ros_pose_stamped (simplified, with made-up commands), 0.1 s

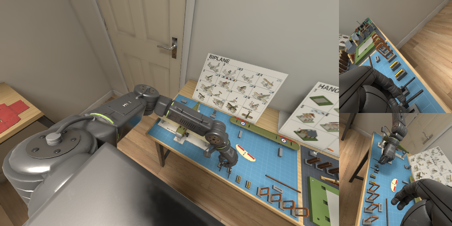R 301 -450 1045, 0 0 -100, 50 87 0, 50, tips 13 8 104, 20 70 105, 5 70 105, -8 34 55, -18 33 50. L 382 -88 851, 0 1 -100, -1 100 1, 3, tips 13 -32 104, 21 -46 105, 5 -48 105, -8 -34 49, -18 -34 44. Base. Head 32 53. Camera 116 37 1436, 52 32 -79, 52 -85 0
right_pose: {position: {x: 0.3013, y: -0.4497, z: 1.0450}, orientation: {x: -0.259, y: -0.966, z: 0.002, w: 0.002}}
right_gripper: {position: 0.0499}
right_thumb: {thumb_x: 0.0125, thumb_y: 0.0078, thumb_z: 0.1042}
right_index: {index_x: 0.0197, index_y: 0.0701, index_z: 0.1053}
right_middle: {middle_x: 0.0049, middle_y: 0.0704, middle_z: 0.1049}
right_ring: {ring_x: -0.0080, ring_y: 0.0338, ring_z: 0.0555}
right_little: {little_x: -0.0180, little_y: 0.0329, little_z: 0.0499}
left_pose: {position: {x: 0.3820, y: -0.0877, z: 0.8512}, orientation: {x: 0.003, y: -1.000, z: -0.006, w: 0.002}}
left_gripper: {position: 0.0026}
left_thumb: {thumb_x: 0.0128, thumb_y: -0.0318, thumb_z: 0.1043}
left_index: {index_x: 0.0208, index_y: -0.0464, index_z: 0.1053}
left_middle: {middle_x: 0.0049, middle_y: -0.0475, middle_z: 0.1048}
left_ring: {ring_x: -0.0081, ring_y: -0.0341, ring_z: 0.0491}
left_little: {little_x: -0.0180, little_y: -0.0340, little_z: 0.0442}
base: {forward: 0.0000, left: 0.0000, turn_left: 0.000}
head: {pan: 0.552, tilt: 0.916}

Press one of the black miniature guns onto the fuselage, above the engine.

right_pose: {position: {x: 0.3013, y: -0.4497, z: 1.0449}, orientation: {x: -0.259, y: -0.966, z: 0.002, w: 0.002}}
right_gripper: {position: 0.0503}
right_thumb: {thumb_x: 0.0125, thumb_y: 0.0079, thumb_z: 0.1042}
right_index: {index_x: 0.0194, index_y: 0.0706, index_z: 0.1053}
right_middle: {middle_x: 0.0049, middle_y: 0.0703, middle_z: 0.1049}
right_ring: {ring_x: -0.0080, ring_y: 0.0338, ring_z: 0.0547}
right_little: {little_x: -0.0179, little_y: 0.0329, little_z: 0.0500}
left_pose: {position: {x: 0.3820, y: -0.0879, z: 0.8651}, orientation: {x: 0.003, y: -1.000, z: -0.006, w: 0.003}}
left_gripper: {position: 0.0000}
left_thumb: {thumb_x: 0.0146, thumb_y: -0.0430, thumb_z: 0.1002}
left_index: {index_x: 0.0191, index_y: -0.0397, index_z: 0.1028}
left_middle: {middle_x: 0.0049, middle_y: -0.0423, middle_z: 0.1026}
left_ring: {ring_x: -0.0082, ring_y: -0.0341, ring_z: 0.0486}
left_little: {little_x: -0.0178, little_y: -0.0344, little_z: 0.0435}
base: {forward: 0.0001, left: 0.0001, turn_left: 0.000}
